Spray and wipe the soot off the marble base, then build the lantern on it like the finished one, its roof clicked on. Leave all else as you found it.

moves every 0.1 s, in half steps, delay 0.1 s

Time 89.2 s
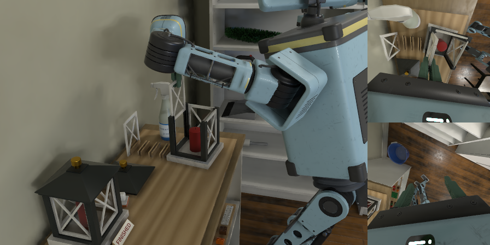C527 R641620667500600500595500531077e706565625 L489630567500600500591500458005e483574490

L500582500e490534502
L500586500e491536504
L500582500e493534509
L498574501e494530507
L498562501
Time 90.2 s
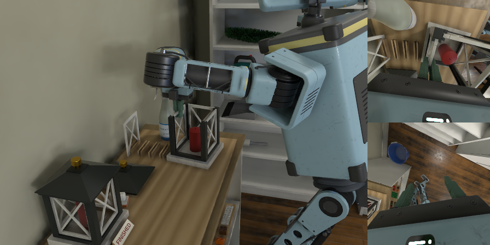C527 R641620666500600500595500531077e706565625 L489659567500600500591500458005e480586493

hold
L498502501500500500521
L498496501
L499492503
L501488502
L502474499
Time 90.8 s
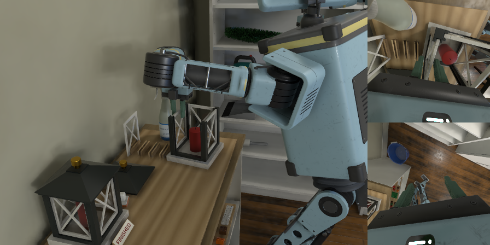C527 R641620667500600500595500531077e706565625 L488658567500600500591500458026e480586493

L500456500
L494434500
L482422503e507464491
L447446507500496500500e505478502
L415482513500492500500e502498510
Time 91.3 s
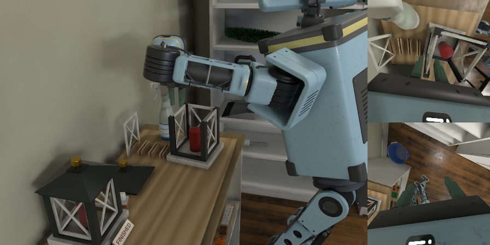C527 R641620667500600500595500531077e706565625 L485642568500600501591500458026e482579491

L398506513500492500500
L397508515501492502500
L401520514499492503500
L402528513499492503500
L407534513501492502500
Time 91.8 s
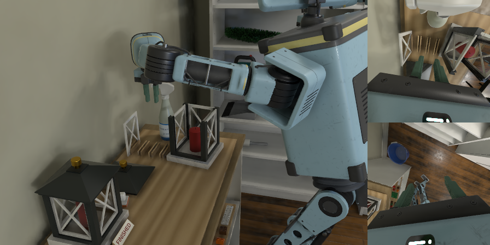C527 R641620667500600500595500531077e706565625 L458645571500600500594500466026e482585500

L411536512501494502500e508528557
L431532509501496502500
L453522507501496502500
L476510505
hold
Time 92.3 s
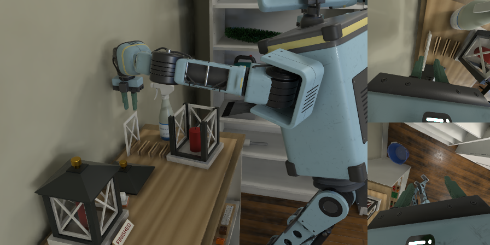C527 R641620667500600500595500531077e706565625 L439652574501600500596500471026e484592511

hold
hold
L499518498
L501536497
L501550497
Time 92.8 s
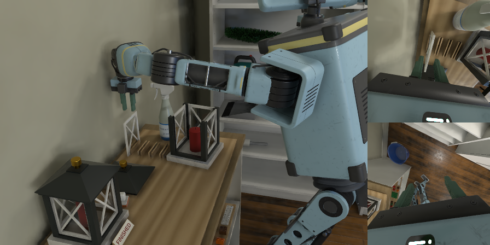C527 R641620667500600500595500531077e706565625 L439655574500600500596500471026e484594511

L500552500
L500548500
L500536500
L502520499
hold
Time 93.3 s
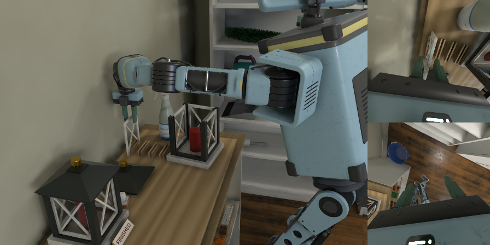C527 R641620667500600500595500531077e706565625 L439667573500600500596500471026e484599512

L500502500
L500502500497498499474
L500500500
L500500500500500500500
hold
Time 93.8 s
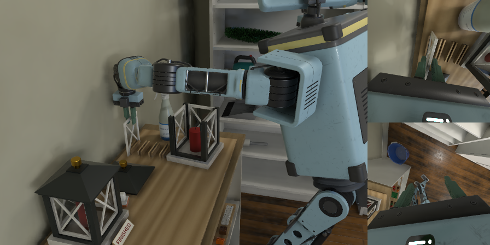C527 R641620667500600500595500531077e706565625 L439667574500600499596499471006e484600512

hold
L500500500
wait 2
L500478500
L502454499500498500500e499468492
L511432494502490499500e496454478
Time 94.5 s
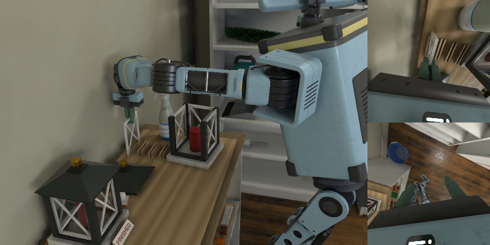C527 R641620667500600500595500531077e706565625 L439664574500600500596500471005e484596511

L524422489502480499500e492450462
L532422484503472501500
L539432479500466500500
L537428480502462499500
L540430481502462499500
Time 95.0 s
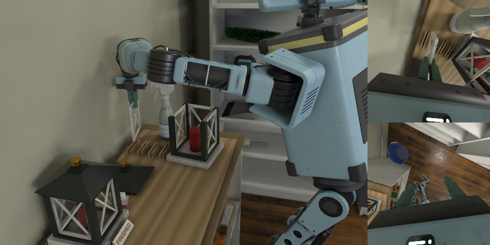C527 R641620667500600500595500531077e706565625 L447644570499600501600501495005e482584499

L540432481503464501500e502460461
L540432481503464501500e506460459
L540432481502464499500e509458467
L540432481502462499500
L538430482503462501500
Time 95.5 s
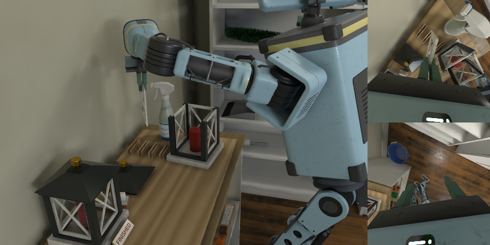C527 R641620667500600500595500531077e706565625 L458625564498600503595501530005e483572488

L542434480503464501500
L548450475502464499500
L557470470502464499500
L565488467502462499500e508486454
L570502465503462501500e508490454
